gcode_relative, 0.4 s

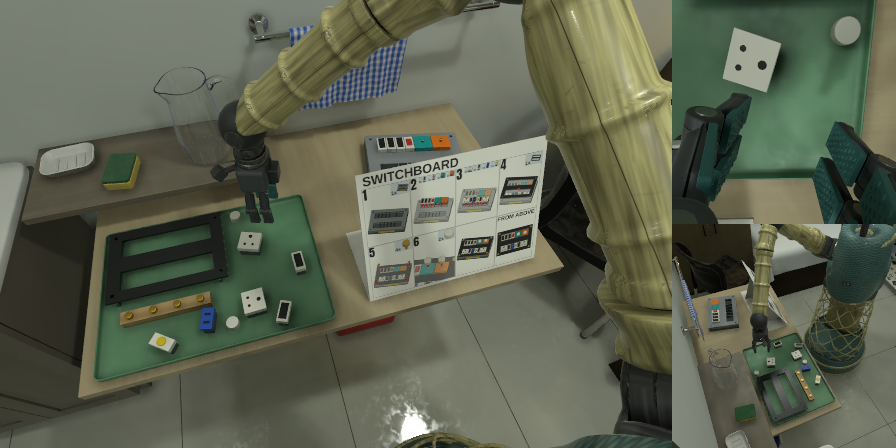R 793 -279 120, -1 0 -100, 51 -86 -1, 60. Base. Camera 367 64 800, 31 -47 -82, -83 -55 0

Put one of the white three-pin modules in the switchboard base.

G91 G1 X12.0 Y54.6 Z-24.9 A0.0 B-0.1 C-0.7 S60.0
